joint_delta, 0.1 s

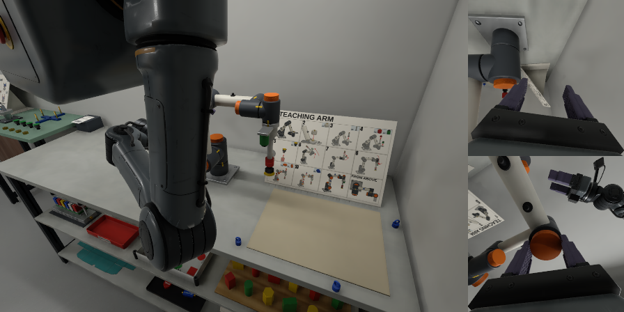R joints -14 8 -76 113 60 5 -2, 312 84 338, 97 24 -1, -24 94 25, 57. L joints 19 49 -30 93 -52 0 14, 517 223 218, 36 -66 -65, 93 24 27, 72. Torso joints 612. Base. Camera -169 -490 585, 66 55 -51, 62 -78 -5

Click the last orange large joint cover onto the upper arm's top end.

R507495506495495493503490 L502500500499499500500500 B500500500
